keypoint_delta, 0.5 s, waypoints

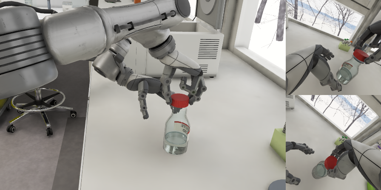R 114 319 647, 0 100 0, 98 0 18, 43, tips 14 21 134, 26 80 136, 7 79 135, -11 46 62. L 77 398 720, 39 56 -73, -89 0 -46, 95, tips 10 5 134, 25 -107 136, 6 -107 135, -11 -108 131. Camera 487, 2 44 90, 100 -5 0

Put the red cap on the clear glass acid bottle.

R501500499513500502485501497t500505500i499496500m500497499r500500501 L535522432496499497504499501t500500500i500500500m500500500r500499500
